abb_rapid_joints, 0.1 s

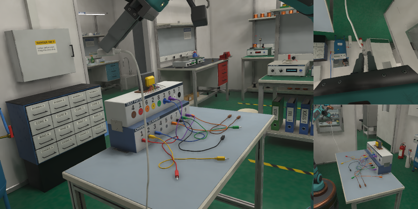R joints -74 -10 84 -29 67 39, 321 543 477, 59 45 -67, -60 80 0, 12. Camera -41 804 481, 68 -68 -26, -72 -69 -9
MoveAbsJ [-73.9,-9.6,83.5,-28.7,67.2,38.5], vmax, fine, tool0;
g_MoveTo 11.6;

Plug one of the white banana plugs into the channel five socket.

g_MoveTo 0.0;
